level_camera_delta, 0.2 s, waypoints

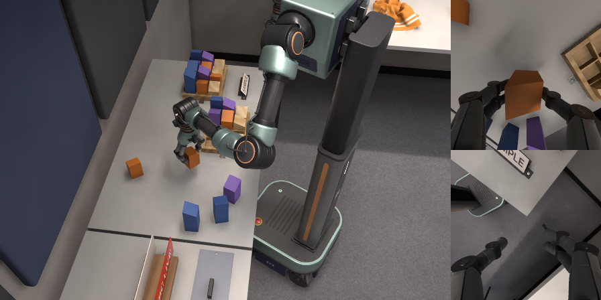R 234 1198 1666, 0 100 0, -54 0 84, 59, tips 0 -39 145, 12 37 147, -12 38 147. L -133 1247 1020, 0 100 0, 76 0 65, 42, tips 0 29 145, 12 -30 146, -12 -30 146. Base. Camera 1365, 0 77 64, 100 0 0

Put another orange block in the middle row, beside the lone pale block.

R500500500500500500501t500500500i500500500m500500500 L539492541501473500485t500475491i500520494m500520494 B500500500
